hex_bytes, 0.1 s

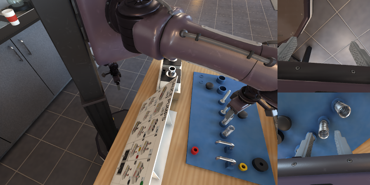R 397 589 337, 0 100 0, -88 0 -48, 44. L -213 934 841, 0 100 0, -36 0 93, 110. Base. Camera 1478, -2 78 62, 100 3 0

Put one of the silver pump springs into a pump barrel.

8098008428008008009A1800800800800800800000800800800
